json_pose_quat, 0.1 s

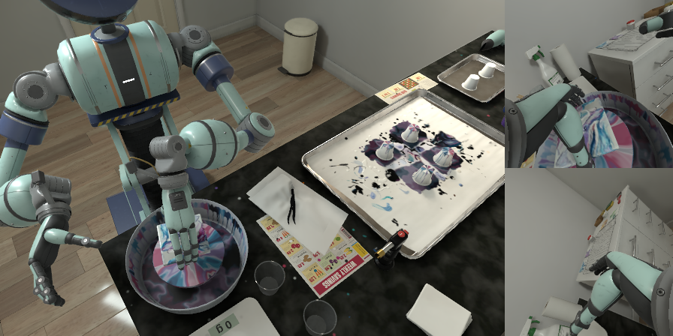R 603 -251 229, 86 50 -2, 49 -85 -20, 96, tips 15 -12 123, 21 106 124, 4 106 125, -13 107 122. L 575 -58 129, 4 -18 -98, -99 9 -6, 96, tips -5 12 119, 21 -122 114, 4 -108 125, -13 -109 121. Camera 1005 -86 846, -57 31 -76, 48 88 0
{"right": {"position": [0.603, -0.251, 0.229], "rotation": [0.250, -0.705, -0.115, -0.653], "gripper": 0.096, "thumb": [0.015, -0.012, 0.123], "index": [0.021, 0.106, 0.124], "middle": [0.004, 0.106, 0.125], "ring": [-0.013, 0.107, 0.122]}, "left": {"position": [0.575, -0.058, 0.129], "rotation": [0.044, 0.670, -0.737, 0.080], "gripper": 0.096, "thumb": [-0.005, 0.012, 0.119], "index": [0.021, -0.122, 0.114], "middle": [0.004, -0.108, 0.125], "ring": [-0.013, -0.109, 0.121]}}

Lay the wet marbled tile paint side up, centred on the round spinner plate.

{"left": {"position": [0.575, -0.058, 0.128], "thumb": [-0.005, 0.006, 0.120], "middle": [0.004, -0.106, 0.125], "ring": [-0.013, -0.106, 0.122]}}
